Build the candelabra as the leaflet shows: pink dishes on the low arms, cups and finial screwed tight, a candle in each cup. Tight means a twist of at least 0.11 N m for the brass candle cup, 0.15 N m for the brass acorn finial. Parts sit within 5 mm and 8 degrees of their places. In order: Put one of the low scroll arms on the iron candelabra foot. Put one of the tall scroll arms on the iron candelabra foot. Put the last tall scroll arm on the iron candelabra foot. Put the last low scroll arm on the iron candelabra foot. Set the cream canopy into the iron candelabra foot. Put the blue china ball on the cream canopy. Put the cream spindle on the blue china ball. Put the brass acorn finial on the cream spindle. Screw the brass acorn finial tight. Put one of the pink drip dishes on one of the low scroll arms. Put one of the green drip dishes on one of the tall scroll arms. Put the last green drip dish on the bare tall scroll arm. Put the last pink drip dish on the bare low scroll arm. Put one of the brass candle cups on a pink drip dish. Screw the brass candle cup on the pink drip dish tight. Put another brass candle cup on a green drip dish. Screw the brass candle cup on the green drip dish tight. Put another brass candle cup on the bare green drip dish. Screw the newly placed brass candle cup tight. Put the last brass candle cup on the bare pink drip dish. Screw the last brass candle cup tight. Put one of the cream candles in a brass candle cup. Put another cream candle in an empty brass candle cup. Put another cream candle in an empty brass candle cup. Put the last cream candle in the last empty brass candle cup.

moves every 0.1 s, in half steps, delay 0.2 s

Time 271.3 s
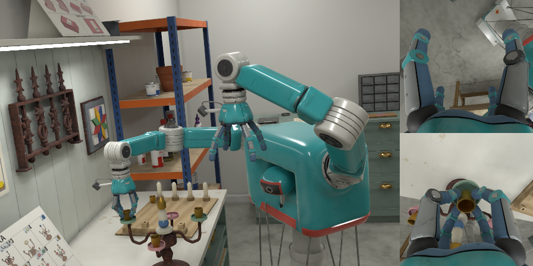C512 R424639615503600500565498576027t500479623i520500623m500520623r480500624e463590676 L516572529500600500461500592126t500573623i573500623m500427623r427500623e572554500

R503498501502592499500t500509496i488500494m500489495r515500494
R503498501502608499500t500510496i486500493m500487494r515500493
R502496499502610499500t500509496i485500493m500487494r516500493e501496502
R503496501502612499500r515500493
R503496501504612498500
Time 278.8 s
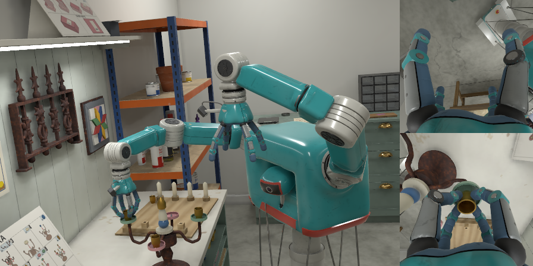C512 R424640615503600500448502585023t500483622i518500622m500519622r482500623e464584676 L516572529500600500461500592126t500573623i573500623m500427623r427500623e573553501

hold
hold
R503496501500516500500
R500496500500532500500
R500496500500538500500
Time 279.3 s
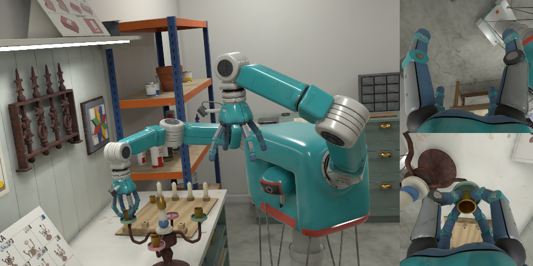C512 R424640615503600500449502586023t500483622i518500622m500519622r482500623e464585676 L516572529500600500461500592126t500573623i573500623m500427623r427500623e573553501

R502496499501534502500
R503496501501522502500
hold
hold
hold
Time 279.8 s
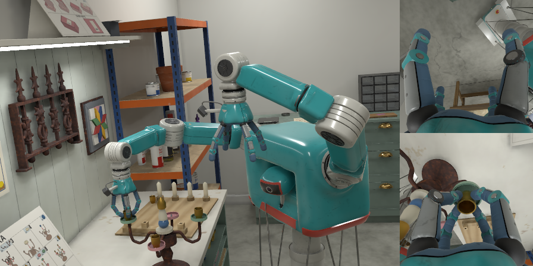C512 R424640615502600500470501595023t500483622i518500622m500519622r482500623e464584676 L516572529500600500461500592126t500573623i573500623m500427623r427500623e573553501

Rt500507497i489500496m500490496r511500496
R500496500t500501500i499500500m500499500r501500500
Rt500498500i501500500m500501500r499500500
Rt500497500i503500500m500503500r498500500
Rt500496499i503500499m500503499r497500499
Rt500494500i506500500m500506500r493500500
Ri506500500
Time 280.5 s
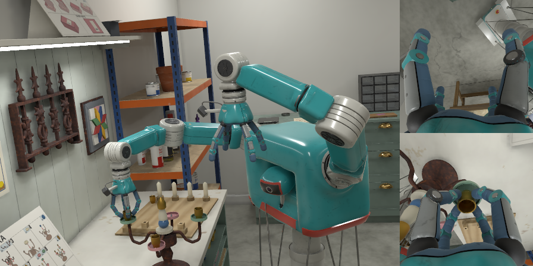C512 R424640615502600500470501595029t500479623i521500623m500522622r479500623e464584676 L516572529500600500461500592126t500573623i573500623m500427623r427500623e573553501

Rt500496501
hold
Rt500498500
Rt500499500
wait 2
R503472501t500499500i501500500m500502501r499500500
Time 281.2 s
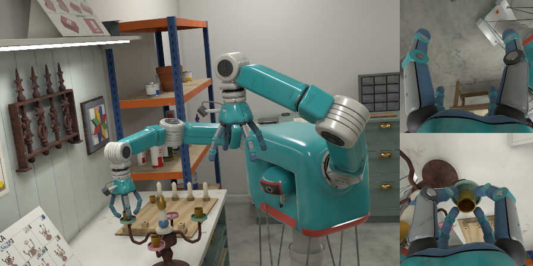C512 R424639615502600500470501595040t500473623i527500623m500527623r473500623e464584676 L516572529500600500461500592126t500573623i573500623m500427623r427500623e573553501

R503446507500498500500
R508434536500492500500
R516442570500484500500e503462576
R520472601498480501500e503472609
R523506618498478501500
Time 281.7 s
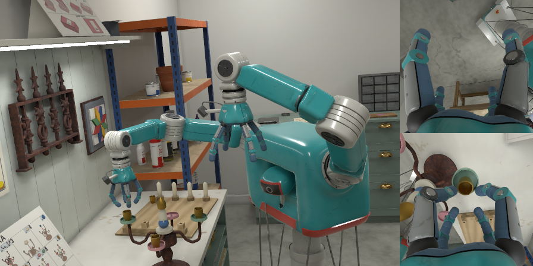C512 R425628623502600500464501593043t500472623i528500623m500528624r472500623e464578684 L516572529500600500461500592126t500573623i573500623m500427623r427500623e573553501

R525524626500478500500
R525526626500476500500
R524524624500474500500
R524524624500474500500
R524524624500474500500
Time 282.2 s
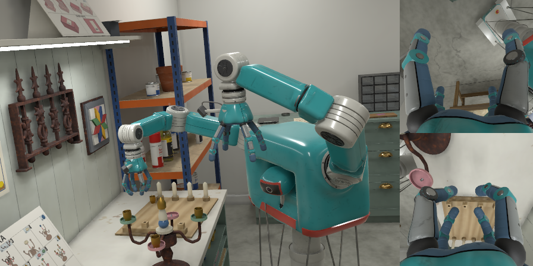C512 R431632652502600499447502585043t500472623i528500623m500528624r472500623e468578712 L516572529500600500461500592126t500573623i573500623m500427623r427500623e573553501

R524524624500472500500e559498591
R524522624501472502500
R524522624501472502500
R524524624500470500500
R522524625500470500500
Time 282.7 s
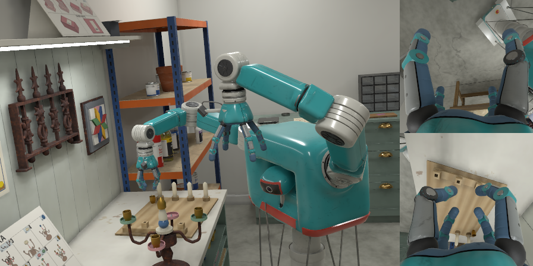C512 R437639686501600499427501568043t500472623i528500623m500528624r472500623e483579739 L516572529500600500461500592126t500573623i573500623m500427623r427500623e573552501

R521524623501470502500
R523524622503470501500
R524524624502472499500
R522524625500472500500
R522524625501474502500
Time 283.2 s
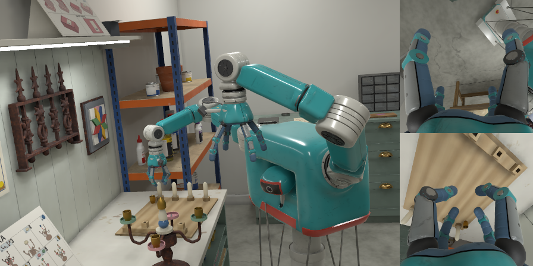C512 R442647720500600500411501545043t500472623i528500623m500528624r472500623e503578754 L516572529500600500461500592126t500573623i573500623m500427623r427500623e573552501

R523524622501474502500
R523524622500474500500
R521524623500476500500
R519522619501480502500e514506507
R520520610501482502500
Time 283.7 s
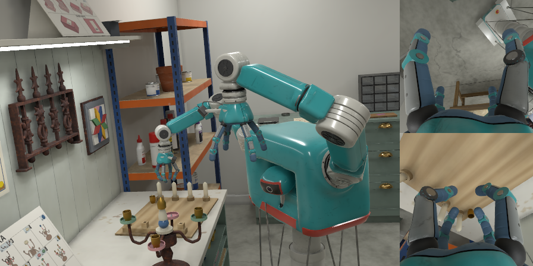C512 R449655758500600499402501521043t500472623i528500623m500528624r472500623e517575760 L516572529500600500461500592126t500573623i573500623m500427623r427500623e573552501

R516516583500486500500
R512510558500490500500
R506504531
hold
hold
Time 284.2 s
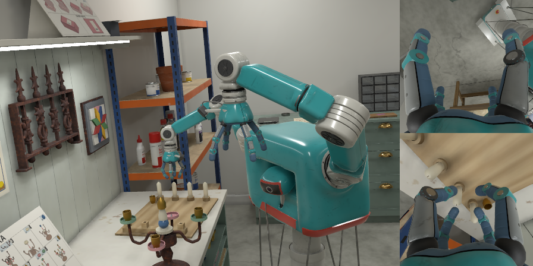C512 R452659778500600499401500510043t500472623i528500623m500528624r472500623e517576760 L516572529500600500461500592126t500573623i573500623m500427623r427500623e573553501

hold
hold
hold
R501498497
hold
R500498500
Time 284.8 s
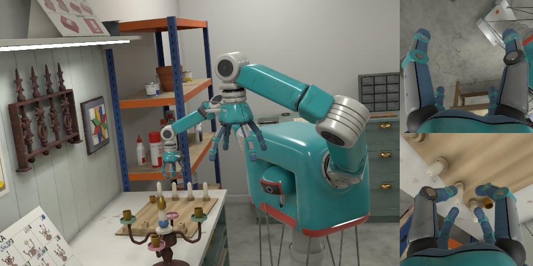C512 R452659778500600499401500510043t500472623i528500623m500528624r472500623e517576760 L516572529500600500461500592126t500573623i573500623m500427623r427500623e573553501

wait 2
B500500501
B501500507
B502500519
R499498498 L502498499 B504500534
R499498498 B506501546
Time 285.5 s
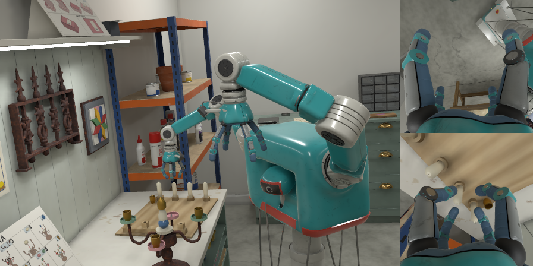C512 R451659777500600499400500510043t500472623i528500623m500528624r472500623e516576760 L516572529500600500461500592126t500573623i573500623m500427623r427500623e574553501

B507502556
R496498497 B508503565
R499498498 L503498501 B509504570
L502498499 B510506571
B510508571
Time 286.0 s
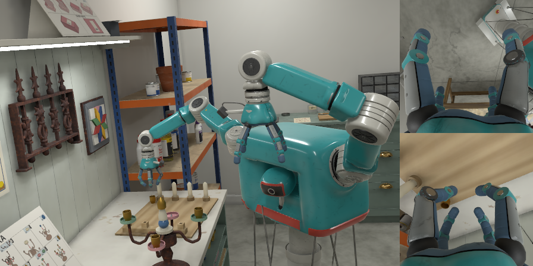C512 R423659752500600499400500492043t500472623i528500623m500528624r472500623e490576747 L532572520500600500445500584126t500573623i573500623m500427623r427500623e593553502

R499498498500498500500 B510509567
B509512558
R501498502 B508514548
B506515540
R501498502 B504517530
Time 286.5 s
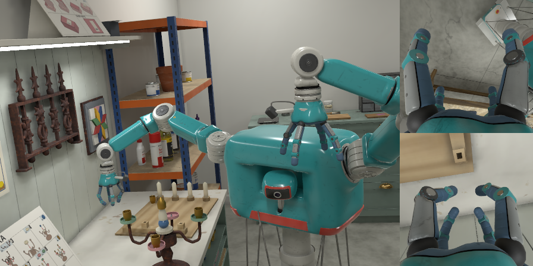C512 R388659701500600499407500463043t500472623i528500623m500528624r472500623e454577716 L559572510500600500424500565126t500573623i573500623m500427623r427500623e623553510

R502498504 B502518520
R502498504 B500519511
B496520503
R503496505 L502496504 B485520499
B470519501
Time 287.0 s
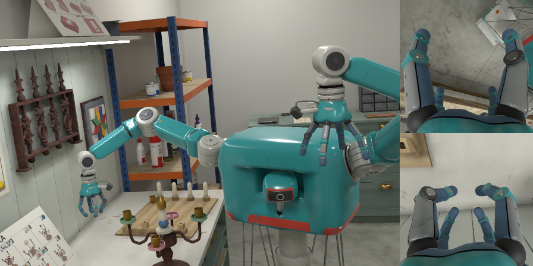C512 R378659678500600500412500453043t500472623i528500623m500528624r472500623e443576701 L569572507500600500417500556126t500573623i573500623m500427623r427500623e632553515

B456516514
B446515514
R502496504501502502500 L503496505 B441514511
B439512509
R501498502500500500500 B442511509
